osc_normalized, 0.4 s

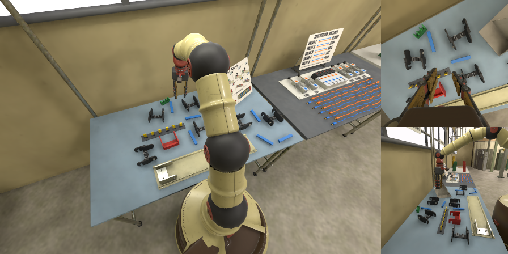R 675 -238 1070, 3 5 -100, -57 -82 -6, 42. Base. Camera 39 145 1732, 47 -35 -81, -59 -81 0

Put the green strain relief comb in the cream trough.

[0.596, 0.048, -0.392, 0.056, -0.095, -0.715, 0.37, 0.000, 0.000, 0.000]
